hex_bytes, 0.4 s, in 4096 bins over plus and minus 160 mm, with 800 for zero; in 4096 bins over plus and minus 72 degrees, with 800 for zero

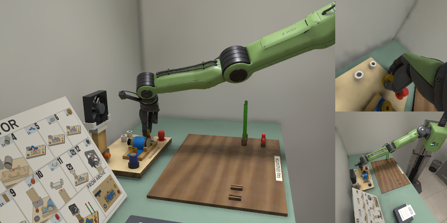R -89 377 1095, -5 100 1, 8 0 100, 24, tips 20 27 124, 24 69 126, 7 64 124, -10 43 56. Base. Camera 428, -1 27 96, 100 3 0

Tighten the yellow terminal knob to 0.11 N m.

80E8047FC7D26CA5A5A857D27F18078008067F37F28318118017ED852800800800
